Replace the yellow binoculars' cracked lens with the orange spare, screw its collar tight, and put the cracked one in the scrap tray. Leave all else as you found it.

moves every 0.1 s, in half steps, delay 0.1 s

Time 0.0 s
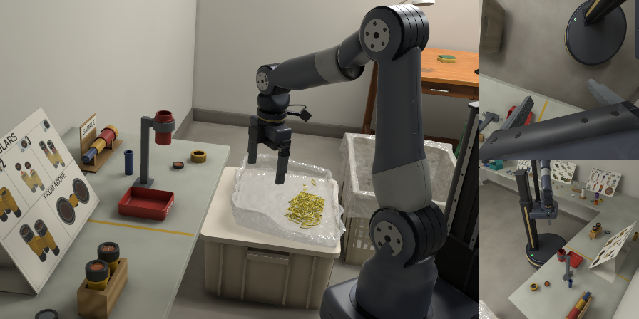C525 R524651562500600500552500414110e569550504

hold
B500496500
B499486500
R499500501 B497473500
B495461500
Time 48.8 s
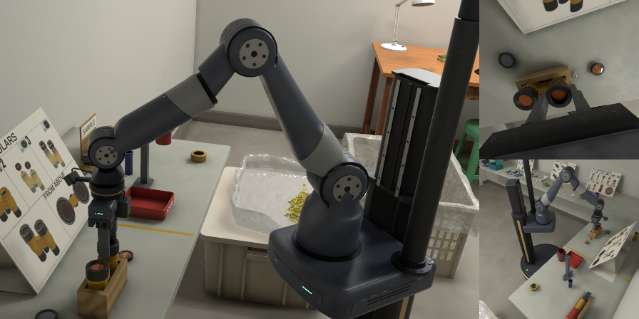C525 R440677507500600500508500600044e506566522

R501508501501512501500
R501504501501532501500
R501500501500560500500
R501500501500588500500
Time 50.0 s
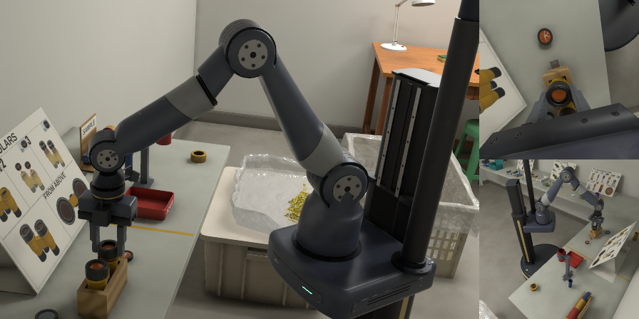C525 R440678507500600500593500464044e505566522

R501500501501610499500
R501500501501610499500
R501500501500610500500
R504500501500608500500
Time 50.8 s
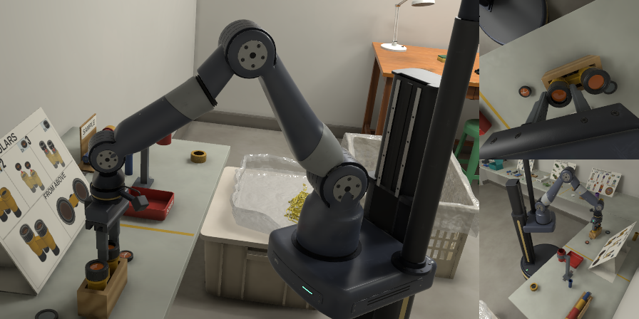C525 R441678507500600500459500409044e505566522

R501500501500610500500
R501500501500612500500
R501500501500610500500
R500500500500608500500
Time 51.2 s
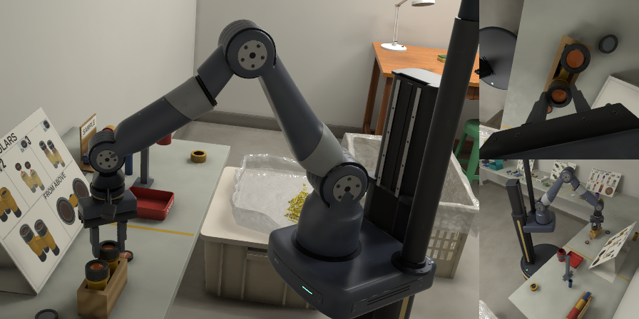C525 R441678507500600500405500469044e505566522

R500500500500610500500
R500500500500608500500
R501500501500610500500
R500500503500610500500
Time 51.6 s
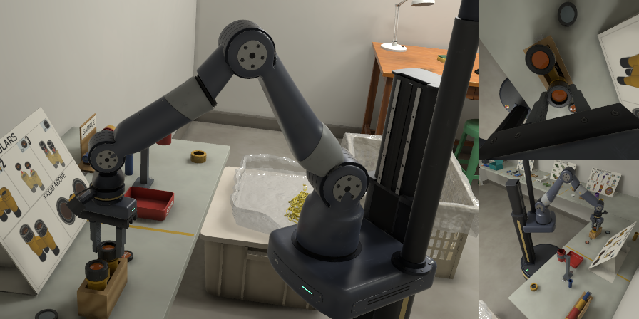C525 R440678507500600500412500548044e505567522

R500500503500598500500
R499500501500574500500
R500500500500546500500
R501500501500520500500
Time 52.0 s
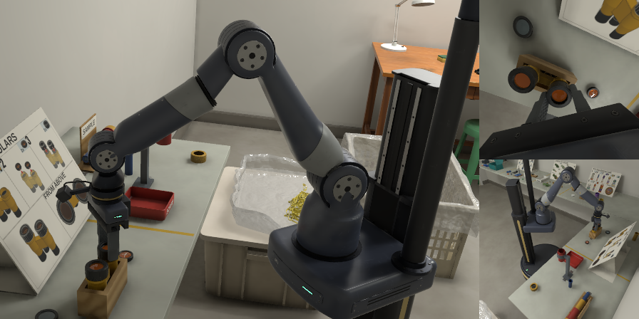C525 R440678507500600500452500588044e505567522

hold
hold
R501500501500500500510
hold
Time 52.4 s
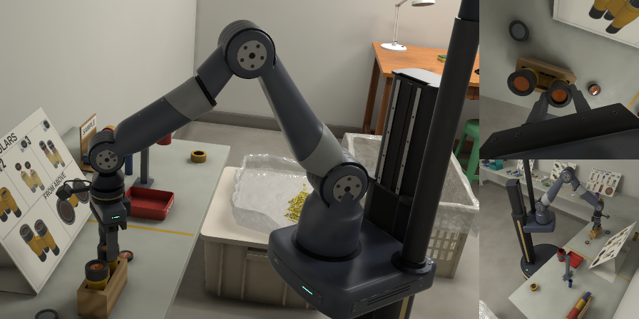C525 R440678507500600500454500589044e505567522

hold
hold
R500498500500496500500
R500498500500478500500
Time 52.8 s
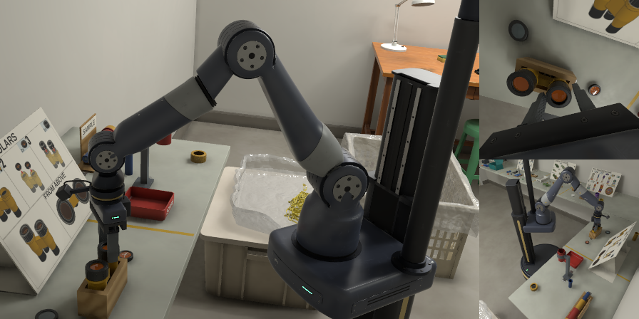C525 R440679507500600500453500588054e505567522

R501500501500454500500
R501500501499428501500
R501498501499408501500
R501498501500400500500
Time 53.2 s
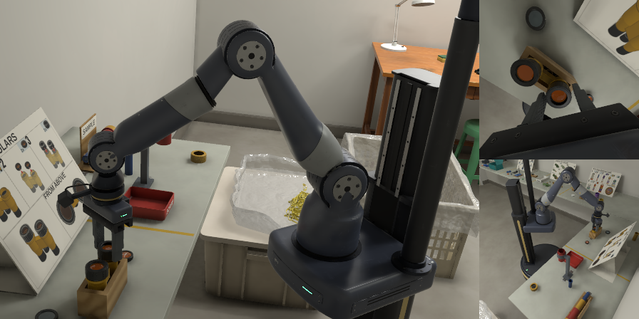C525 R440679507500600499417500555054e505567522

R501498501500398500500
R500500500500396500500
R500498500500396500500
R503498500500398500500
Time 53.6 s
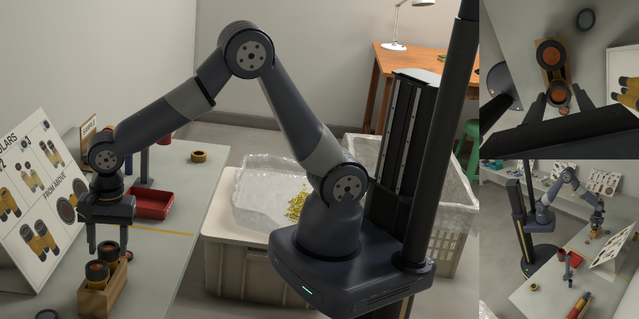C525 R440679507501600500402501482054e505567522

R501498501499398501500
R501500501499398501500
R501500501500398500500
R501498501501398501500
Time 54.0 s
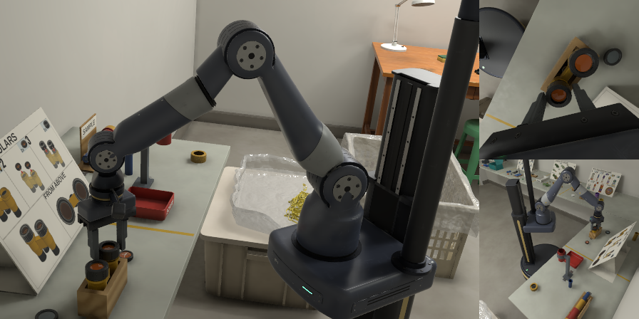C525 R440679507501600500442500419054e505567522

R501498501500398500500
R501498501500398500500
R500500500500396500500
R501500499500396500500
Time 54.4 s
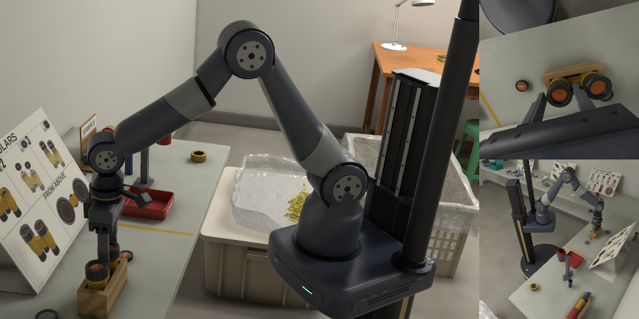C525 R440679507500600500515500401054e505567522

R503500500500398500500
R501498501500398500500
R501498501499398501500
R501498501499398501500
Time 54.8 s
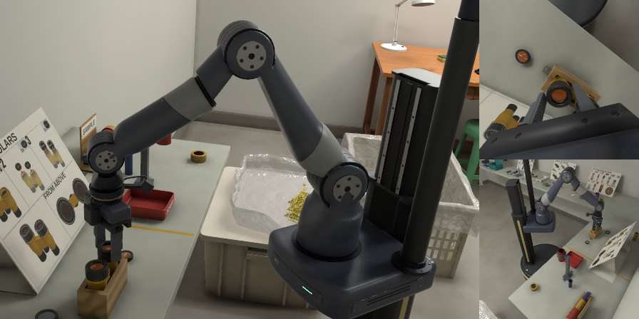C525 R440679507500600500579500439054e505567522

R501498501501398501500
R500500500501398501500
R500500500500398500500
R501498501500398500500
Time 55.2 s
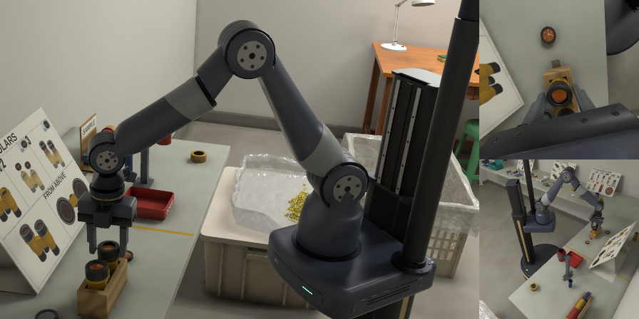C525 R440679507500600500599500511054e505567522

R501498501500398500500
R501498501500398500500
R501500501500398500500
R501500501499398501500
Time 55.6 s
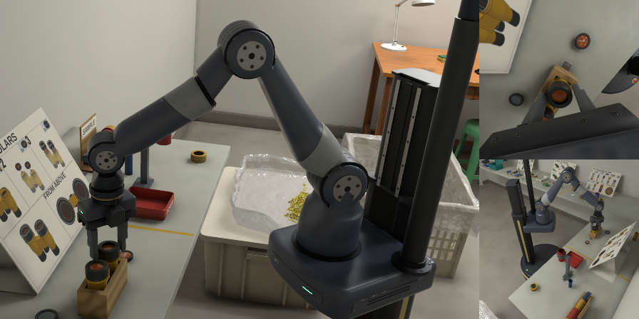C525 R440679507500600500564500576054e505567522

R501498501499400501500
R501498501500418500500
R500498500501438501500
R500500500500466500500
